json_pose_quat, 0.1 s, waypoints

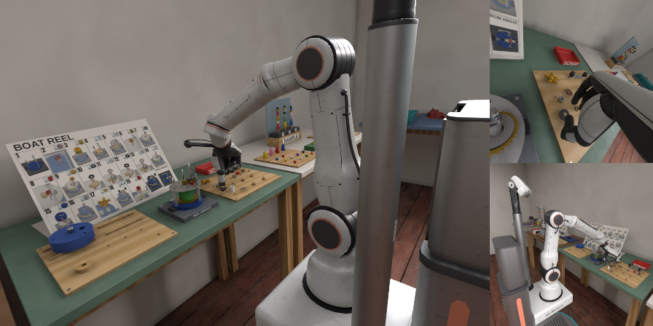R 598 -131 34, 3 -3 -100, 65 -75 5, 17, tips 24 39 155, 24 94 157, 9 61 105, -14 57 94, -30 55 84. Base. Camera -160 533 426, 66 -69 -30, -74 -67 -8
{"arm": {"position": [0.598, -0.131, 0.034], "rotation": [0.021, 0.937, 0.350, 0.010], "gripper": 0.017, "thumb": [0.024, 0.039, 0.155], "index": [0.024, 0.094, 0.157], "middle": [0.009, 0.061, 0.105], "ring": [-0.014, 0.057, 0.094], "little": [-0.030, 0.055, 0.084]}, "base": [0.000, 0.000, 0.000]}

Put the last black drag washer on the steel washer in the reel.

{"arm": {"position": [0.597, -0.130, 0.023], "thumb": [0.024, 0.040, 0.155], "index": [0.024, 0.093, 0.157], "ring": [-0.014, 0.057, 0.093], "little": [-0.030, 0.055, 0.083]}}
